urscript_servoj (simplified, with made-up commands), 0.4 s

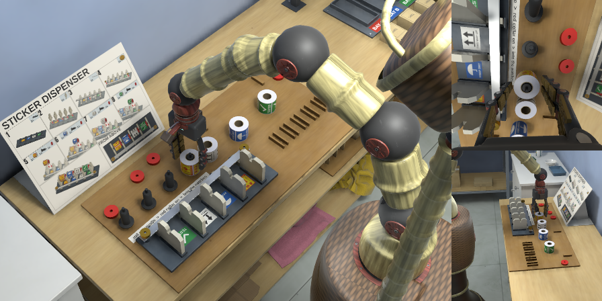R joints -2 23 33 82 0 41 90, 641 20 75, 0 0 -100, 100 3 0, 70. Torso joints 249. Base. Camera -102 821 1492, 38 -49 -79, -80 -60 -1
servoj([-0.0321, 0.4079, 0.5706, 1.4327, -0.0044, 0.7231, 1.5716])
rq_move(120)
set_torso([0.249])
set_base([0.000, 0.000, 0.0000])

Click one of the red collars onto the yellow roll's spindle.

servoj([-0.0479, 0.4370, 0.4871, 1.3375, 0.0001, 0.8745, 1.5841])
